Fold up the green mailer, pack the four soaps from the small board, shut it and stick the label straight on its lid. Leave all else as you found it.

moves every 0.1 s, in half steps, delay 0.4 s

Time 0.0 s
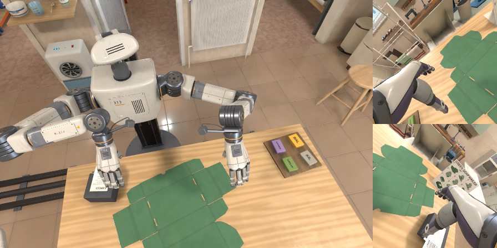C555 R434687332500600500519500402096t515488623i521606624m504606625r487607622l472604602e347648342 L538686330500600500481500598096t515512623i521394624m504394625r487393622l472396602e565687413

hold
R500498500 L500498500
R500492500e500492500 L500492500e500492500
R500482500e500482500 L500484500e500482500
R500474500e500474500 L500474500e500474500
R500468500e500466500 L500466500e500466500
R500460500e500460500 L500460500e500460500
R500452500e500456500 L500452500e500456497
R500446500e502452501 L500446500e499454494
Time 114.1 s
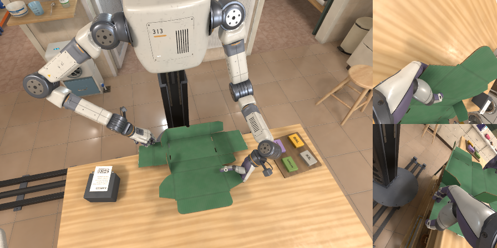C555 R440736391486599498598514511058t515511625i524584625m506583625r490540566l479539560e358641405 L537718336403524503480411541044t515483625i521424625m504424625r488423622l472421609e563682427

L500500500
hold
hold
L500500500t500495500i500504500m500505500r500505500l500506500
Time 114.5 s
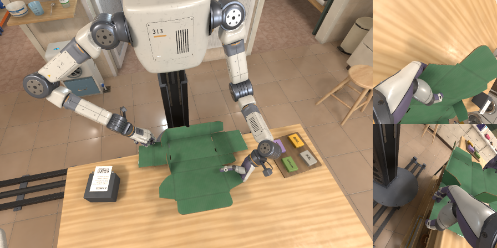C555 R440736391486599499598514511058t515511625i524584625m506583625r490540566l479539560e357641405 L537718337403524503480411541044t515483625i521424625m504424625r488423622l472421609e563682428

hold
Lt500495500i500504500m500505500r500505500l500506500
Lt500495499i500504500m500505500r500505500l500506500
Lt500495499i500504500m500504500r500505500l500505500
Lt500496500i500504500m500505500r500505500l500505500
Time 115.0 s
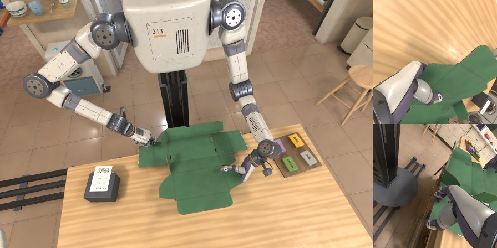C555 R440736391486599499598514511058t515511625i524584625m506583625r490540566l479539560e357641405 L537718337403524503480411541039t515480625i521426625m504426625r488426622l472424609e563682428

Li500504500m500505500r500505500l500505500
Lt500497500i500504500m500505500r500505500l500505500
Rm500503501 Lt500496500i500504500m500505500r500505500l500504500
Lt500496500i500504500m500505500r500505500l500504500
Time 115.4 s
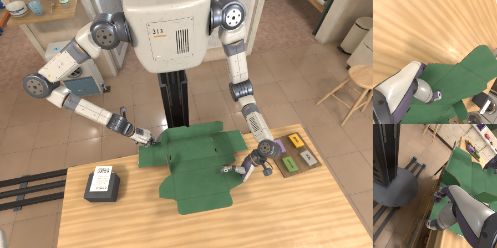C555 R440736391486599499598514511058t515511625i524584625m506583625r490540566l479539560e357641405 L537718337403524503480411541028t515474624i521431625m504432625r488432622l473431609e563682428

Lt500496500i500504500m500505500r500505500l500504500
Lt500496500i500504500m500505500r500505500l500504500
Lt500496500i500504500m500505500r500505500l500504500
Rm499502501 Lt500496500i500504500m500505500r500505500l500504500
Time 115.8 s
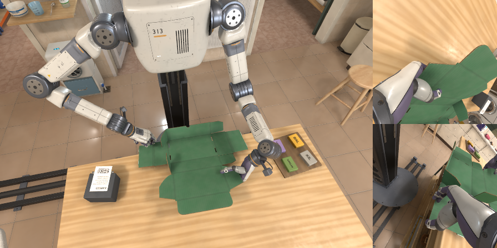C555 R440736391486599498598514511058t515511625i524584625m506584625r490540566l479539560e357641405 L537718337403524503480411541018t515470624i521436625m504439625r488438622l473437609e563682428

Lt500496500i500504500m500505500r500505500l500504500
Lt500496500i500504500l500504500
Lt500501500i500504500
Rm500502500 Li500505500m500500499r500501500
